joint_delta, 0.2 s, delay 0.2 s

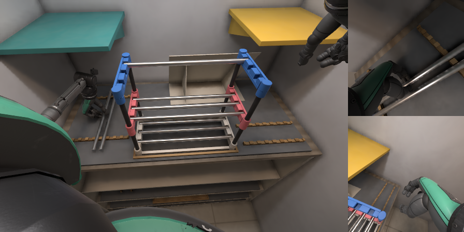R joints 128 27 -108 104 -95 100 -45, 478 -99 454, 24 9 -97, 46 -89 3, 27, tips 15 26 124, 23 67 125, 6 68 125, -10 40 66, -21 39 60. L joints 16 48 -1 60 35 -85 99, 394 590 33, 21 -38 -90, 44 -78 43, 11, tips 15 -34 124, 23 -60 125, 7 -60 126, -10 -40 61, -20 -39 54. Torso joints 427. Base. Head 26 49. Camera 72 34 624, 59 29 -75, 44 -90 0

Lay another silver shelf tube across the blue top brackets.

R500501500501500500500501t500500500i500500500m500500500r500500501l500500501 L478515512547505481503489t501485495i499506498m499508497r500499497l500499498 B500500500
